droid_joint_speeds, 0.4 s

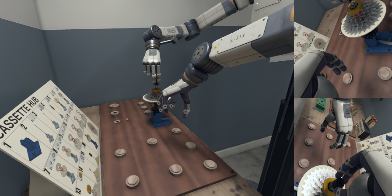R joints 60 22 -75 78 90 -59 -48, 539 14 1046, 0 1 -100, -4 100 1, 12, tips 13 32 124, 24 60 126, 6 59 125, -10 40 63, -22 40 57. L joints 44 55 -84 112 22 -45 54, 462 177 963, 0 0 -100, -91 42 0, 61, tips 15 -8 124, 24 -85 125, 6 -85 125, -10 -40 66, -21 -39 60. Torso joints 922. Base. Camera 488 693 1210, 13 -93 -34, -99 -13 -5

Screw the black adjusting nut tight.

[-0.15, 0.15, -0.05, 0.62, -1.54, 0.16, 2.44, 1.00, 0.000, 0.000, 0.000, 0.000, 0.000, 0.000, 0.000, -0.003, 0.001, 0.000, 0.001, -0.004, 0.001, 0.002, -0.006, 0.00, 0.00, 0.00, 0.00, 0.00, 0.00, 0.00, 0.36, 0.000, 0.000, 0.000, 0.000, 0.000, 0.000, 0.000, 0.000, 0.000, 0.000, 0.000, 0.000, 0.000, 0.000, 0.000, 0.000, 0.000, 0.000, 0.000]
